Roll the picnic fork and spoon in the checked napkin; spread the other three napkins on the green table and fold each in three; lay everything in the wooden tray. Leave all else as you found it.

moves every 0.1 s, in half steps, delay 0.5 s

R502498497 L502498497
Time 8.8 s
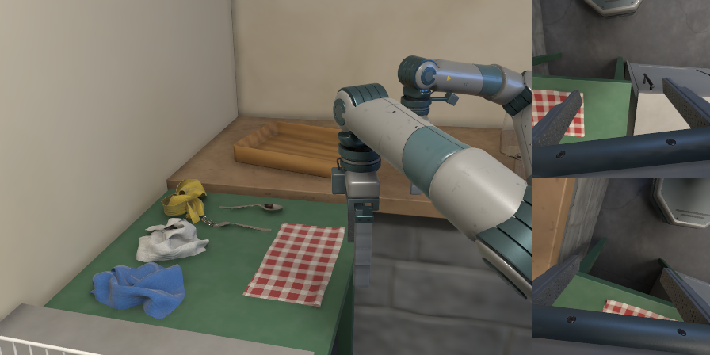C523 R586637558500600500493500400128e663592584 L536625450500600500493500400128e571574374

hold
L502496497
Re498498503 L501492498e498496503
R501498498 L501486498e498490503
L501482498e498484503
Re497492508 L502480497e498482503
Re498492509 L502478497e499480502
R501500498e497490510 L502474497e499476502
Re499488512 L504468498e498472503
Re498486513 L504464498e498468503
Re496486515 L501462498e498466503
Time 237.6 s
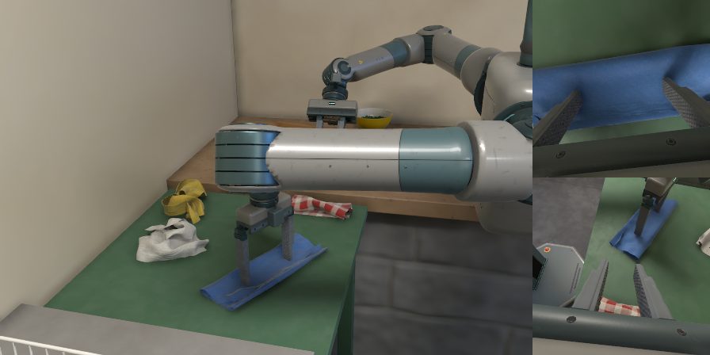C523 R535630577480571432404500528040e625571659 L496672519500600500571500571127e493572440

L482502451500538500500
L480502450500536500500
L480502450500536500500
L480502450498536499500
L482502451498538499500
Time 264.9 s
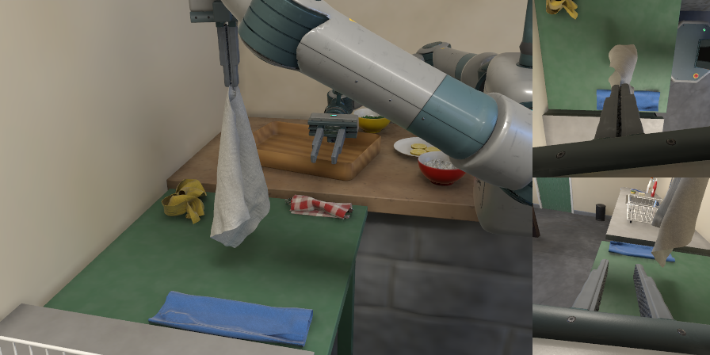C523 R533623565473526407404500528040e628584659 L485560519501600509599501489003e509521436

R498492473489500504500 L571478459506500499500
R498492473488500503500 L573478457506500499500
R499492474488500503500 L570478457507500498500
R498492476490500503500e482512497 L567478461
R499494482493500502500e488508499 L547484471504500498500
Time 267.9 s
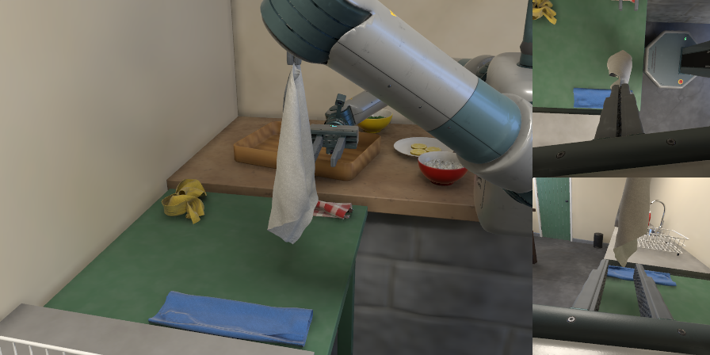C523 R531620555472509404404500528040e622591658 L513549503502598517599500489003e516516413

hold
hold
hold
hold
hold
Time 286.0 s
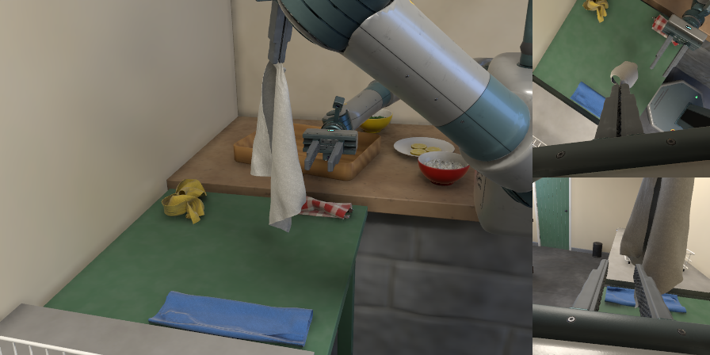C523 R527613530472503404404500528040e605596654 L505549509484594531591502542002e521511408

L502496494522492511500
L502496494522494511500
L502496497520494510500
L501496496520492510500
L501496496520492510500
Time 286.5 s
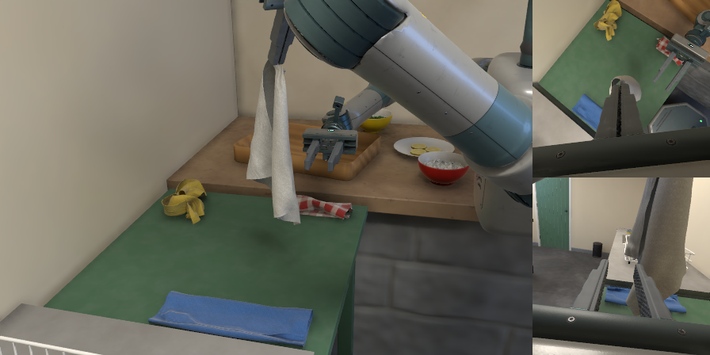C523 R527612530472503404404500528040e605595654 L504549509475586544588501548002e522515399

L502496494520492510500
L504496495514496508500
hold
hold
hold
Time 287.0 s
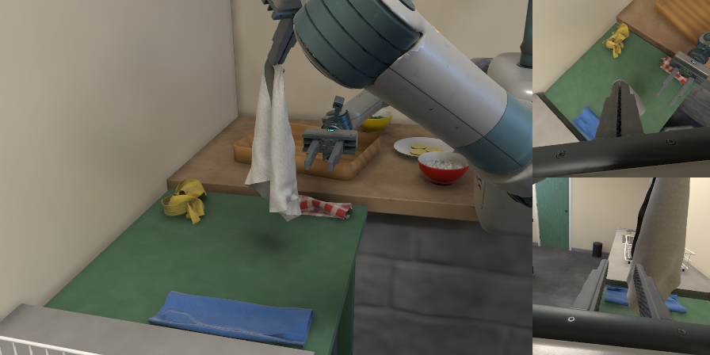C523 R527612530472503404404500528040e605595654 L504549508465576555585501553002e525519389

hold
hold
hold
hold
hold
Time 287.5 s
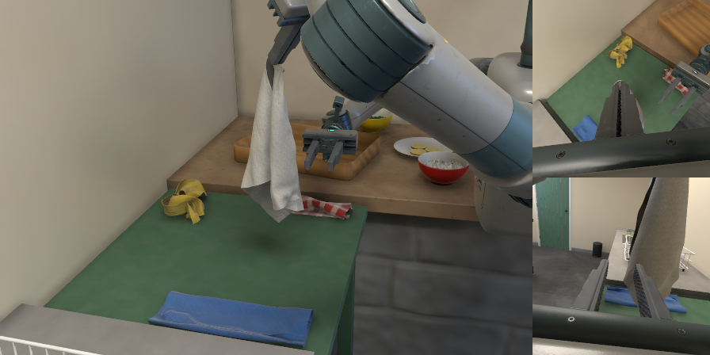C523 R527612530472503404404500528040e605595654 L504549508461571559584500555002e526520386

hold
hold
hold
hold
hold
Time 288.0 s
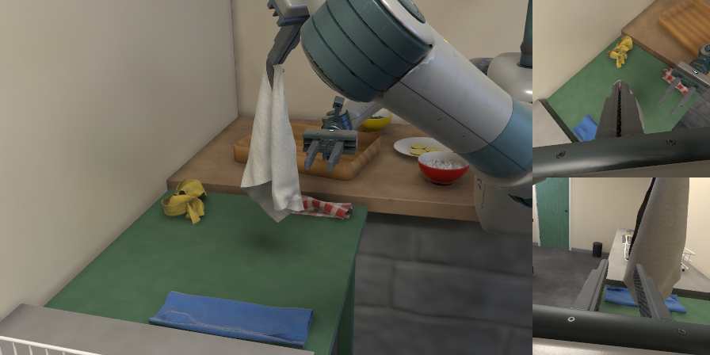C523 R527612530472503404404500528040e605595654 L504549508461571559584500555002e526520386

hold
hold
hold
hold
hold
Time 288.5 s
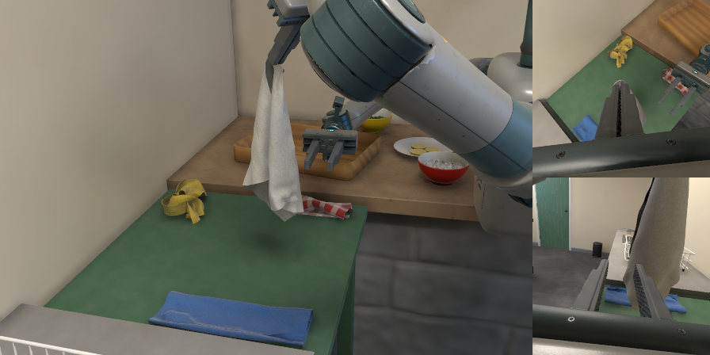C523 R527612530472503404404500528040e605595654 L504549508461571559584500555002e526520386

hold
hold
hold
hold
hold
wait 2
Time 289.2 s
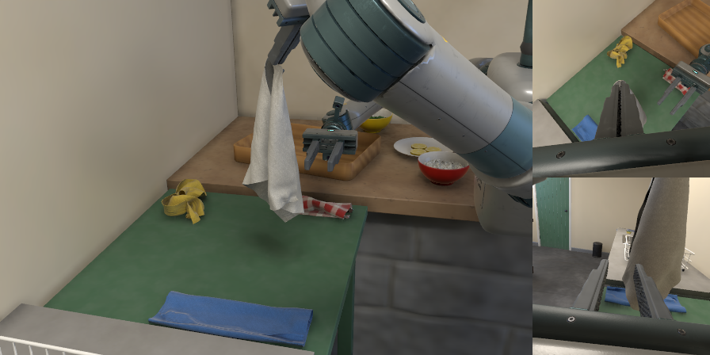C523 R527612530472503404404500528040e605595654 L504549508461571559584500555002e526520386

hold
hold
hold
hold
hold
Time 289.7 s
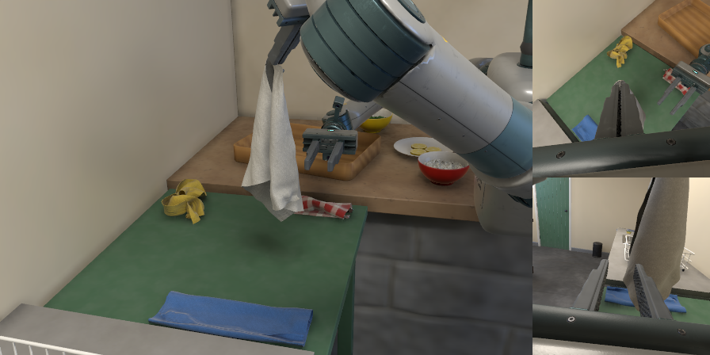C523 R527612530472503404404500528040e605595654 L504549508461571559584500555002e526520386

hold
hold
hold
hold
hold
hold
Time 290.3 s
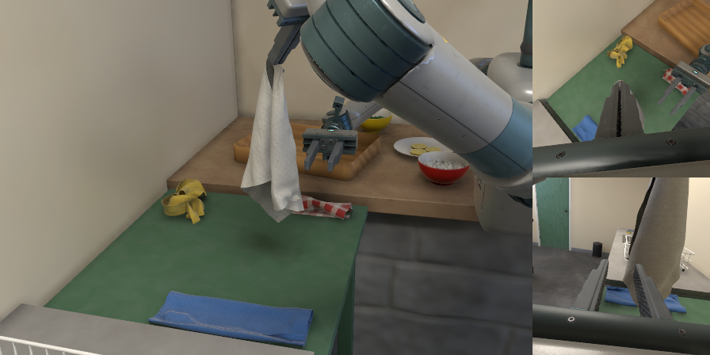C523 R527612530472503404404500528040e605595654 L504549508461571559584500555002e526520386

hold
hold
hold
hold
hold
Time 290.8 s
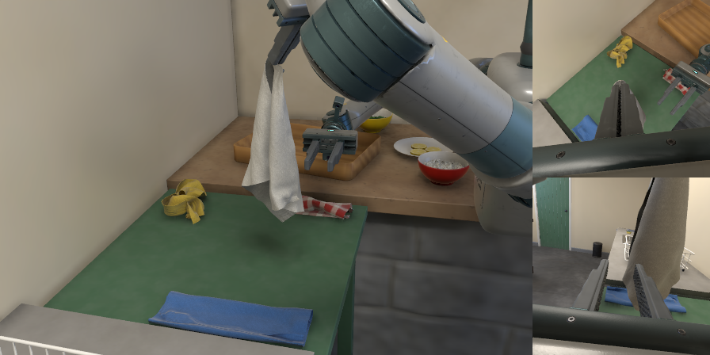C523 R527612530472503404404500528040e605595654 L504549508461571559584500555002e526520386

L502500497500492500500
R502500497 L502498497502484501500e510480510
L502498497502478501500
R502500497 L504498498500476500500
R501500496 L502498497500476500500
L502498497500476500500
R501500496 L504498495500478500500
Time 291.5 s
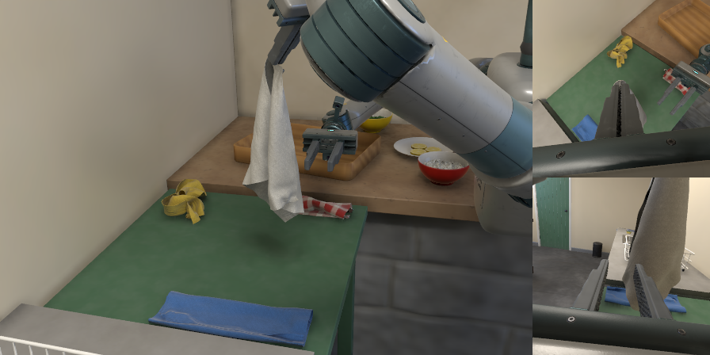C523 R527612530472503404404500528040e605595654 L504549508461571559583500556002e526520386

L504498495500478500500
R502500497 L504498495500478500500
R501500496 L504498495500476500500
R501500496 L504498495500476500500
R501500496 L504498495500476500500e514466528
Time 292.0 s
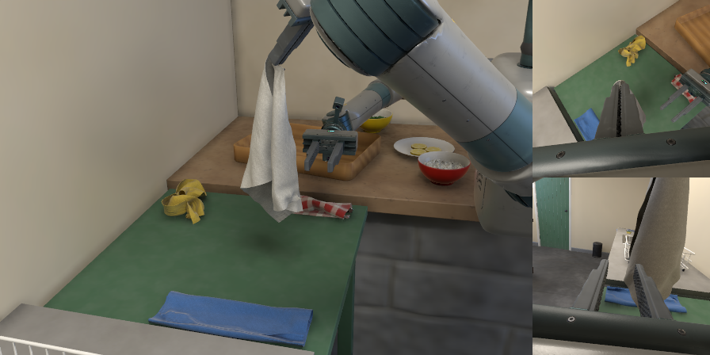C523 R526613530472503404404500528040e604596654 L504549507452571552573500569002e529514389

L504498495499478502500
R501500496 L505498494499476502500
L506498495500476500500
R501500496 L505498494500476500500
L504500495500478500500
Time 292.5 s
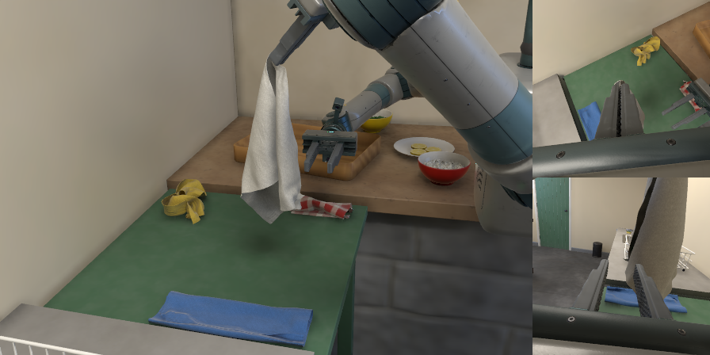C523 R526613529472503404404500528040e604596653 L505549507444571543560500580002e531508394

R501500496 L504498495500478500500
L505498494500478500500
R501500496 L505498494500476500500
R501500496 L505498494500476500500
R501500496 L505498494502476501500
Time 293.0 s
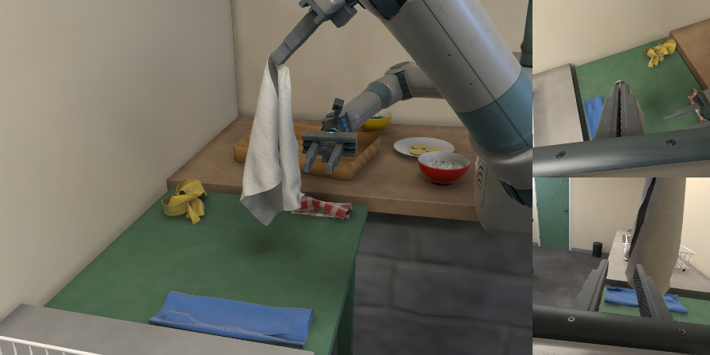C523 R526613529472503404404500528040e603596653 L505549506437571533546500589002e534501401

R501500496 L506498495502478501500
L506498495500478500500
R502500494 L506498495500478500500e517478538
L505498494500478500500e518478536
L505498494499484502500
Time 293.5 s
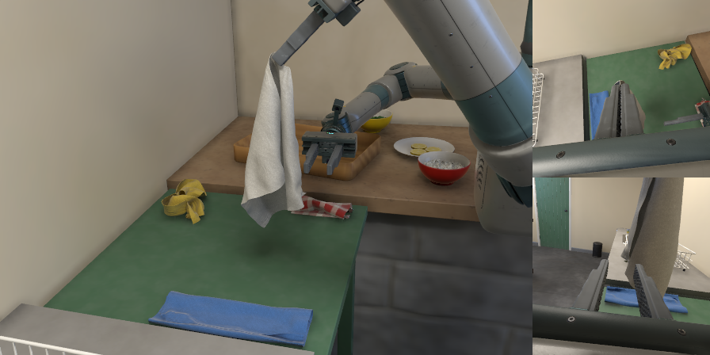C523 R526614528472503404404500528040e603597653 L506549506433571520529500596002e537495409

hold
hold
hold
hold
hold
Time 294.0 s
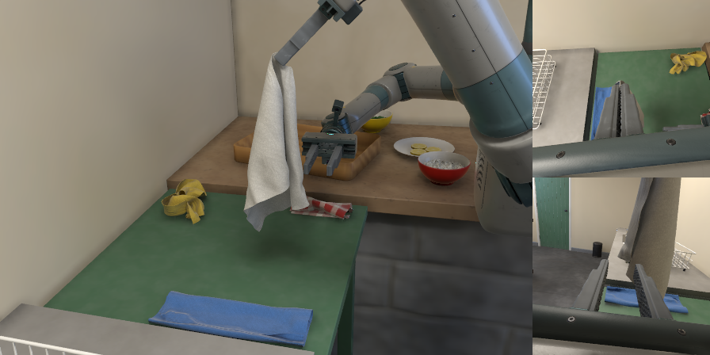C523 R526614528472503404404500528040e603597653 L506549505430571511515500599002e540491414

hold
hold
hold
hold
hold
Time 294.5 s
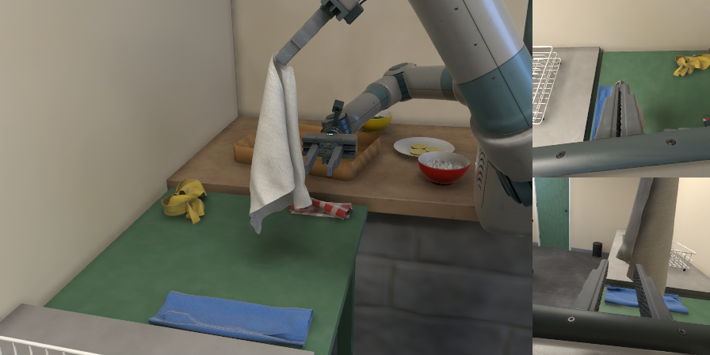C523 R526614528472503404404500528040e603597653 L506549505429571508511501599002e541490416

hold
hold
hold
hold
hold
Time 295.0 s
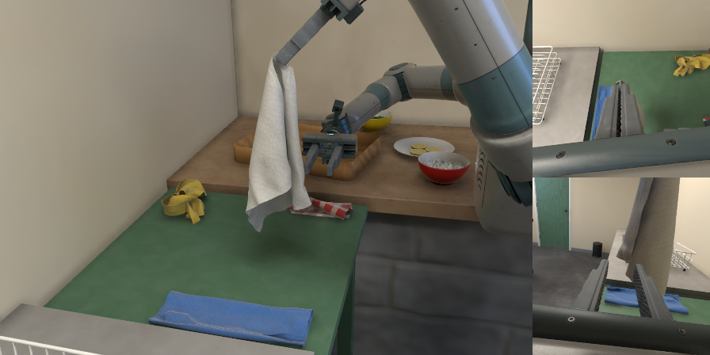C523 R526614528472503404404500528040e603597653 L507549505429571508511501599002e541490416

hold
hold
hold
hold
hold
hold
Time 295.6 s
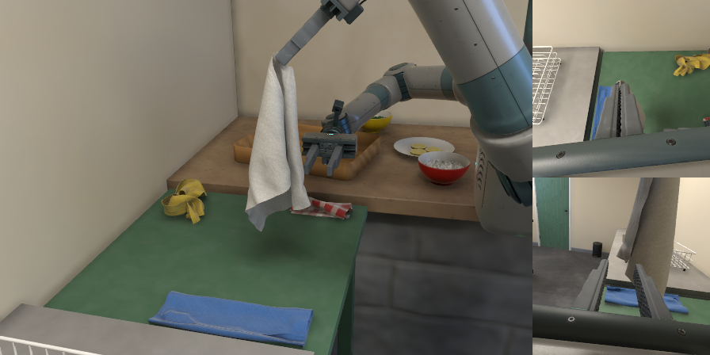C523 R526614528472503404404500528040e603597653 L507549505430571508511501599002e541490416

hold
hold
hold
hold
hold
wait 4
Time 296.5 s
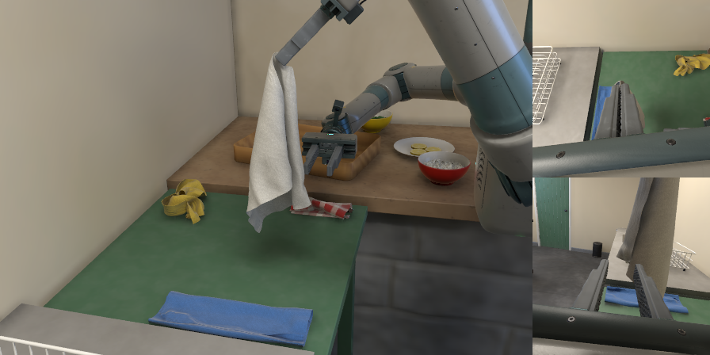C523 R526614528472503404404500528040e603597653 L507549505430571508511501599002e541490416

R493492490
R484486481
R478480473
R477480470
R484486478
hold
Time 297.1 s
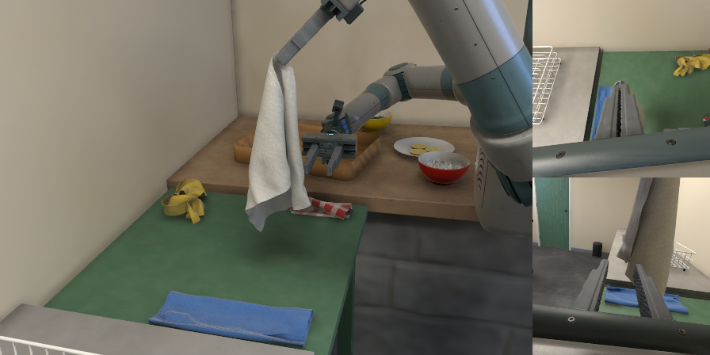C523 R526614528472503404404500528040e603597653 L507549505430571508511501599002e541490416

hold
hold
hold
hold
R502498497
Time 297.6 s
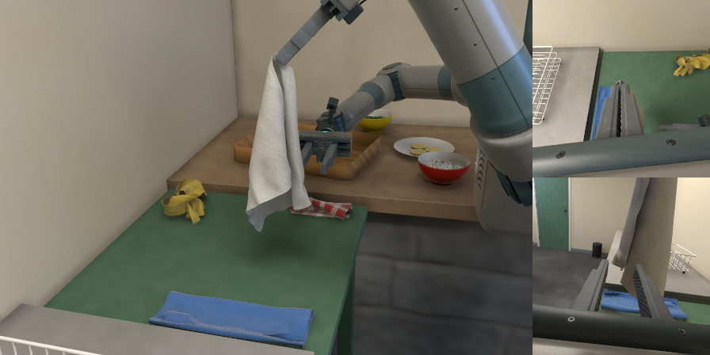C523 R522611523472503404404500528040e596596651 L506549505430571508511501599002e541490416

hold
hold
hold
hold
hold
hold
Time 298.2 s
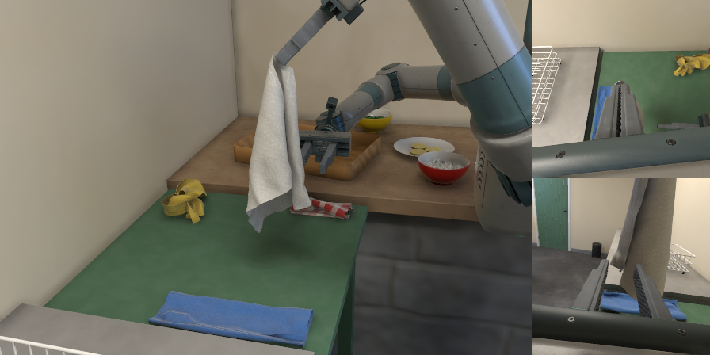C523 R522611523472503404404500528040e596596651 L506549505430571508511501599002e541490416

hold
R498504486500496500487
R495508474500494500500
R492514461500490500500
R491514458500488500500
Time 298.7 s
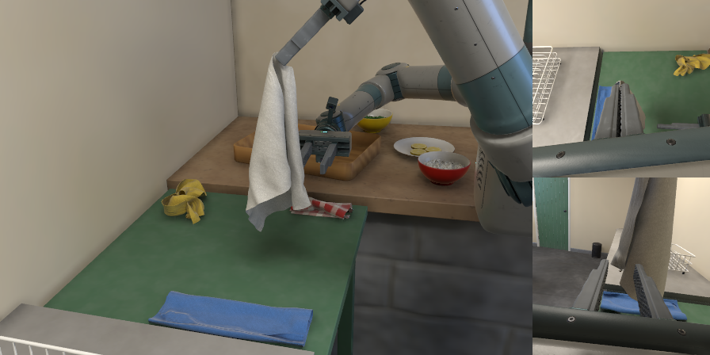C523 R522611523472503404404500528040e596596651 L507549505430571508511501599002e541490416

R491514458502488501500
R493514460502488501500
R492510464
R495504466
R496500469
R497498470
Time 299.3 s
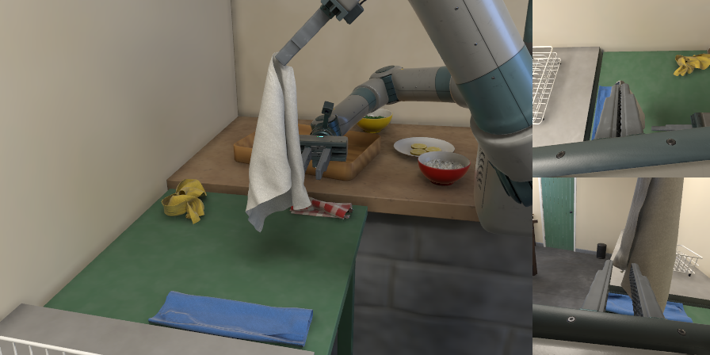C523 R520613518477503403403500523027e590598648 L506549505429571508511501599002e541490416

R497498470
R498498473
R497498480
hold
hold
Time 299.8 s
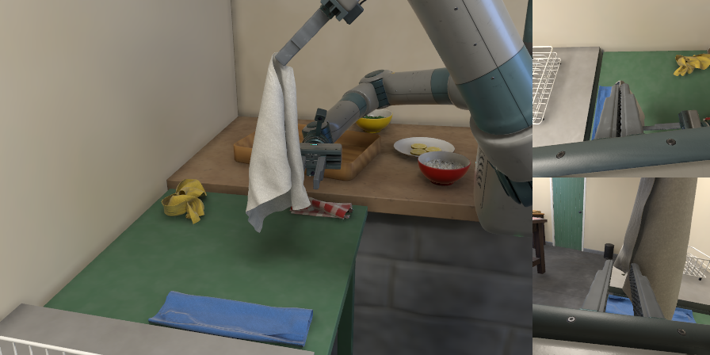C523 R519615510482503402402500518027e582600643 L506549505430571508511501599002e541490416

hold
hold
hold
hold
hold
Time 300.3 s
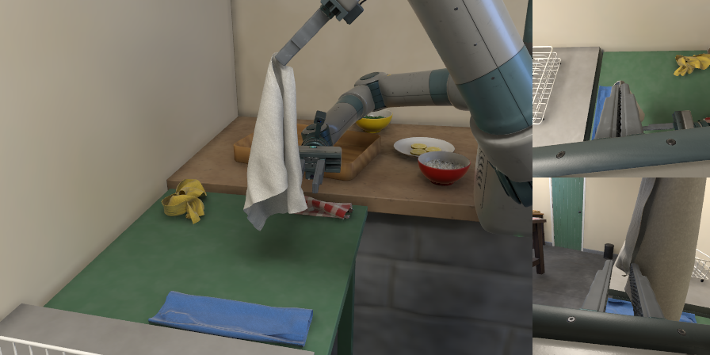C523 R518615506482503402402500518027e579601641 L506549505430571508511501599002e541490416

hold
hold
hold
hold
hold
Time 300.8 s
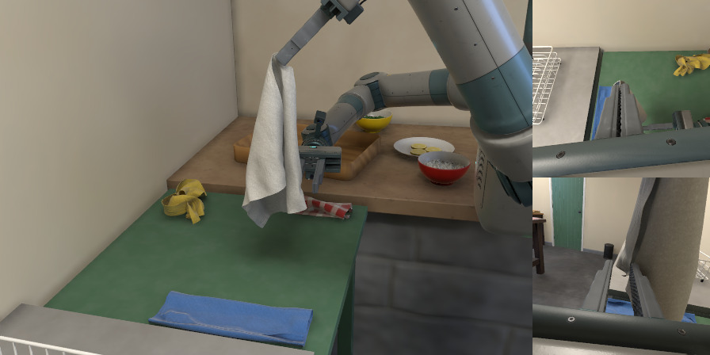C523 R518615506482503402402500518027e579601641 L506549505430571508511501599002e541490416

hold
hold
hold
R497500500500500500503
R492502501
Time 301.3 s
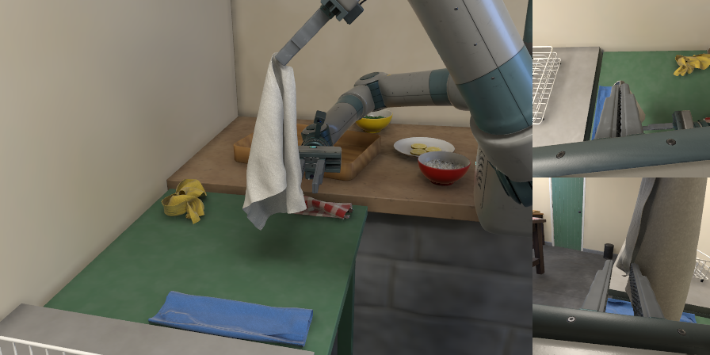C523 R518615506482503402402500518027e579601641 L506549505430571508511501599002e541490416

hold
R496500499
hold
hold
hold
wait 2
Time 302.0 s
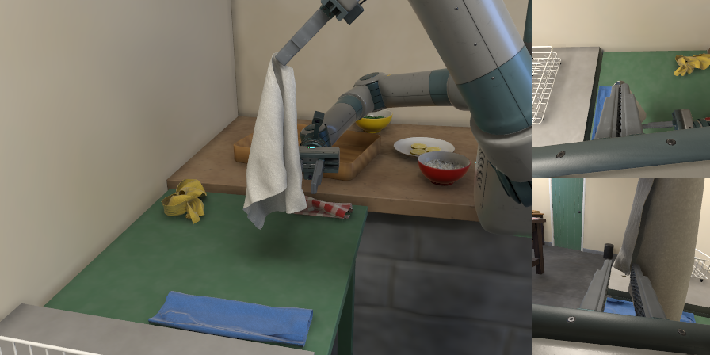C523 R516615507482503402402500518030e579601641 L506549505430571508511501599002e541490416

hold
hold
hold
hold
hold
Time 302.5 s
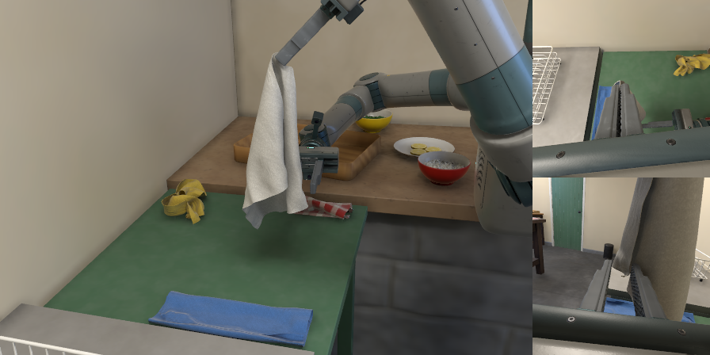C523 R516615507482503402402500518030e579601641 L507549505430571508511501599002e541490416

R502498494500492500500e485490494
R503500490500486500500
R502500484500480500500
R502500481500480500500
R502498481500482500500
R505498484500484500500
R508498483500486500500
R506498485500486500500
